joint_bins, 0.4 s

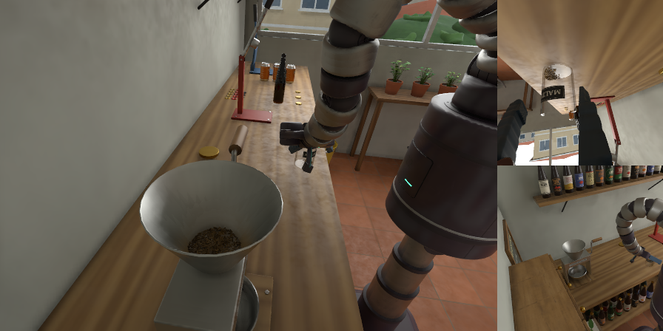R joints -5 22 -14 32 91 -12 21, 441 -191 971, 18 -73 -65, 97 24 0, 116. Torso joints 415. Camera 514 633 1431, 9 -82 -56, -99 -14 5

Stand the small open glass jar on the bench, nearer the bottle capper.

129 104 149 135 135 138 59 255 128
